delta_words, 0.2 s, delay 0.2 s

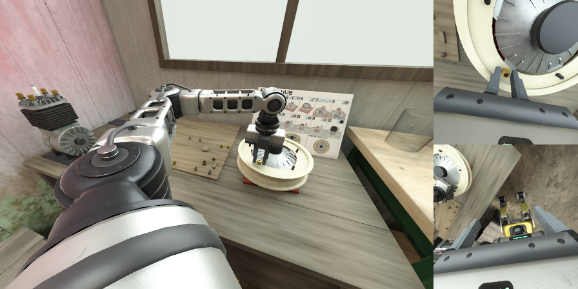R 246 -38 85, 0 100 0, 51 0 -86, 110. L 150 334 389, 1 100 0, 93 0 -36, 21. Base. Head 60 35. Camera 450, 0 57 82, 100 0 0

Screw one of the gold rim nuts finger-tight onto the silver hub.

R right 0 L right 0 tipaway 0 close 21 E499500
